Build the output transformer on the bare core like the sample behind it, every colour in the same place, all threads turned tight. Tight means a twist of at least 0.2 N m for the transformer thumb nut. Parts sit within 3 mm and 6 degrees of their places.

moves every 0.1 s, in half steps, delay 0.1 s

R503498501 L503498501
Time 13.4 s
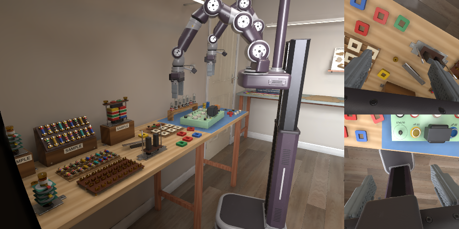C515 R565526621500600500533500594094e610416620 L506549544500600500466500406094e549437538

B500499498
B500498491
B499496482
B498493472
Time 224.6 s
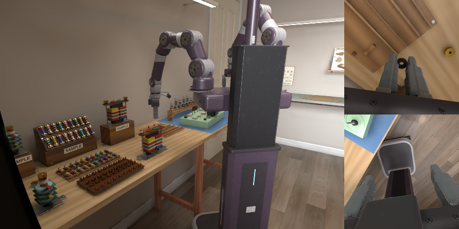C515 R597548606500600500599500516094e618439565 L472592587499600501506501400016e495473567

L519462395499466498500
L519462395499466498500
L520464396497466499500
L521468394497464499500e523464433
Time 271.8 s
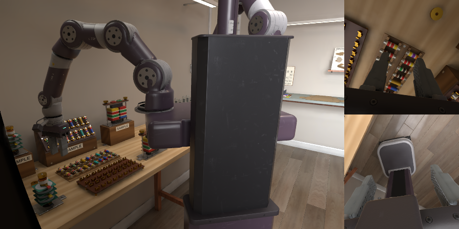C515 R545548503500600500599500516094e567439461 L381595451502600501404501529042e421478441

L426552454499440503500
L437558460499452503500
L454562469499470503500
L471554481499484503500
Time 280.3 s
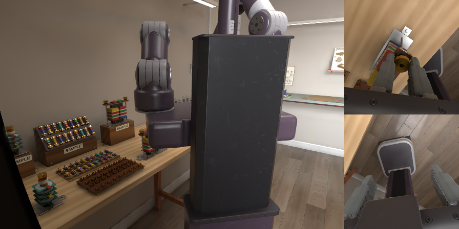C515 R546548503500600500599500516094e567439461 L484585530500600500597500475025e485472486

L501498497
hold
hold
hold
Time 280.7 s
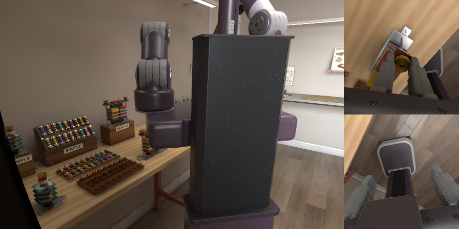C515 R546548503500600500599500516094e567439461 L484585530500600500597500475025e485472486

hold
hold
L499498498502546499500
L499498498502592499500
L499498498500606500500
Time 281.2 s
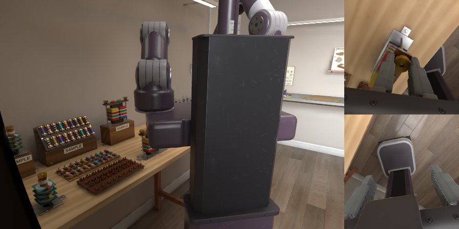C515 R546548503500600500599500516094e567439461 L484585530500600500592500462025e484472486

L499498498500608500500
L499498498500608500500
L499498498500608500500
L499498498500608500500
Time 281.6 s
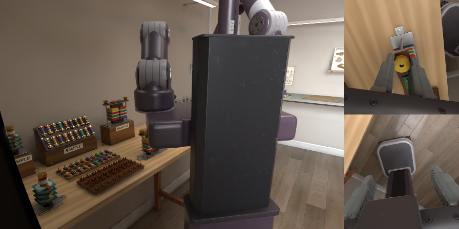C515 R546548503500600500599500516094e567439461 L484585530500600500535500406025e484472486

L499498498500608500500
L499498498500608500500
L499498498501608502500
L499498498501608502500
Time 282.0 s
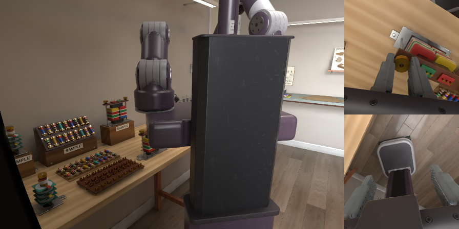C515 R546548503500600500599500516094e567439461 L484585530501600500456500410025e484472486

L499498498500608500500
L499498498500608500500
L499498498501608502500
L499498498501608502500
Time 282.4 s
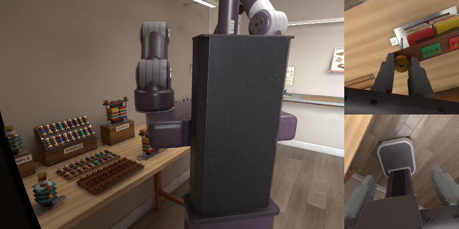C515 R546548503500600500599500516094e567439461 L484585530501600500404500472025e484473486

L499498498500608500500
L499498498500608500500
L499498498502608499500
L499498498502608499500
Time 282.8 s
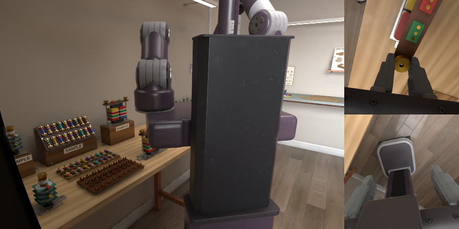C515 R546548503500600500599500516094e567439461 L484585530500600500414500551025e484473486

L499498498501608502500
L499498498501608502500
L499498498501608502500
L499498498501608502500
